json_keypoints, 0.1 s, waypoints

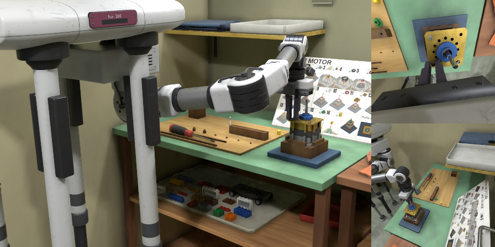R 636 -295 919, 0 0 -100, 8 -100 0, 12. Base. Camera -696 -983 1309, 73 62 -27, 64 -77 -2
{"arm": {"points": [637.0, -295.3, 1038.9, 635.1, -279.4, 918.9, 637.8, -311.5, 919.0]}, "base": [0.0, 0.0, 0.000]}

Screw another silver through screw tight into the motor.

{"arm": {"points": [636.5, -294.9, 1039.0, 635.2, -285.0, 919.0, 636.7, -305.1, 919.0]}, "base": [0.1, 0.6, 0.001]}
